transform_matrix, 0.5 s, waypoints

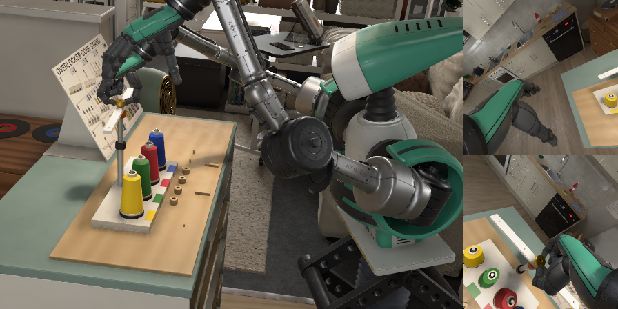R 636 -228 1106, 0 1 -100, 100 10 0, 9, tips 16 29 106, 18 62 106, 7 44 66, -10 42 59, -21 40 53. L 584 120 1296, 0 -1 -100, -100 0 0, 96, tips 15 12 123, 21 -106 124, 4 -106 125, -13 -107 122, -28 -104 102. Base. Camera 602 1126 1627, -17 -89 -43, -99 15 8
right matrix: -0.097 0.995 -0.001 0.636 0.995 0.097 0.008 -0.228 0.008 0.000 -1.000 1.106; gripper: 0.009; thumb: 0.016 0.029 0.106; index: 0.018 0.062 0.106; middle: 0.007 0.044 0.066; ring: -0.010 0.042 0.059; little: -0.021 0.040 0.053
left matrix: 0.001 -1.000 0.004 0.584 -1.000 -0.001 -0.005 0.120 0.005 -0.004 -1.000 1.296; gripper: 0.096; thumb: 0.015 0.012 0.123; index: 0.021 -0.106 0.124; middle: 0.004 -0.106 0.125; ring: -0.013 -0.107 0.122; little: -0.028 -0.104 0.102
base: 0.000 0.000 0.000

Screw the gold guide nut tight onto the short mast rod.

right matrix: -0.099 0.995 -0.004 0.637 0.995 0.099 0.006 -0.227 0.007 -0.003 -1.000 1.107; gripper: 0.010; thumb: 0.017 0.027 0.107; index: 0.018 0.066 0.107; middle: 0.007 0.044 0.067; little: -0.022 0.041 0.054
left matrix: 0.001 -1.000 0.004 0.584 -1.000 -0.001 -0.006 0.120 0.006 -0.004 -1.000 1.296
